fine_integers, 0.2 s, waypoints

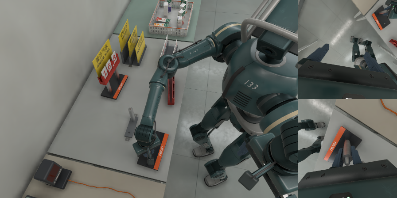R 523 74 929, 0 0 -100, 98 20 0, 24. L 297 340 1308, 0 0 -100, 0 -100 0, 110. Base. Camera 546 397 1822, -10 -57 -82, -96 26 -7
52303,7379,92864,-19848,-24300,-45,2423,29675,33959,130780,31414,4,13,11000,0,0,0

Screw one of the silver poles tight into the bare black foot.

52280,7288,92792,-25738,-18027,62,1722,29698,33945,130785,31415,3,9,11000,2,-1,0
